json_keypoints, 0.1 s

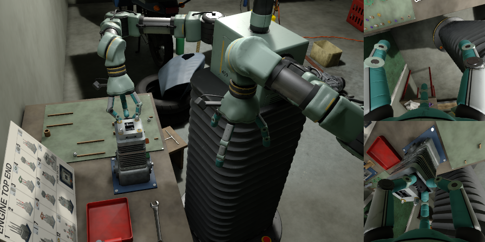R 454 -113 218, 0 32 -95, -98 -20 -6, 29, tips 0 -28 146, 11 7 141, -23 15 146. L 339 302 386, 0 0 -100, 0 -100 0, 142, tips 0 82 147, 71 -41 147, -71 -41 147. Base. Camera 790 778 971, -41 -66 -63, -86 51 3
{"right": {"points": [454.7, -151.9, 331.6, 478.4, -108.1, 219.7, 430.1, -117.9, 216.5], "thumb": [0.0, -27.6, 145.6], "index": [11.3, 6.7, 141.1], "middle": [-22.9, 15.0, 145.8]}, "left": {"points": [338.7, 302.5, 506.2, 338.7, 221.1, 386.5, 338.4, 383.2, 386.0], "thumb": [0.0, 82.0, 146.6], "index": [71.1, -41.0, 146.5], "middle": [-71.1, -41.0, 146.5]}, "base": [0.0, 0.0, 0.000]}

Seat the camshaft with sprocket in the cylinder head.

{"right": {"points": [454.5, -152.5, 330.1, 471.4, -110.3, 217.6, 436.0, -117.5, 215.4], "thumb": [0.0, -24.0, 144.6], "index": [17.8, 10.4, 143.8], "middle": [-18.1, 9.0, 143.8]}, "left": {"points": [338.7, 302.3, 506.3, 338.8, 220.9, 386.5, 338.4, 383.0, 386.0]}, "base": [0.0, -0.1, 0.000]}
